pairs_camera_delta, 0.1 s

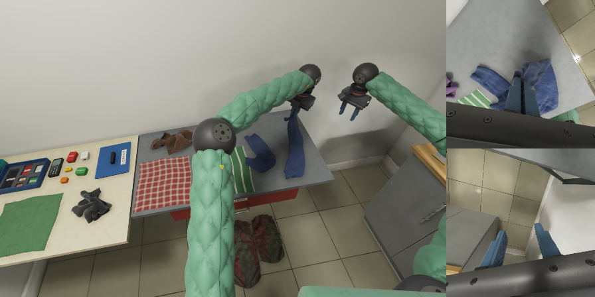R 572 -156 1052, 7 65 76, -60 -58 55, 47. L 320 -154 1033, -2 58 81, 76 54 -37, 3. Base. Camera 1645, -7 -65 -75

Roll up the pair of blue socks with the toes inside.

R: position x=+0 y=+0 z=+0 | L: position x=-4 y=-2 z=+21 rotation rx=+0.9 ry=+0.3 rz=+2.3 grip=-2
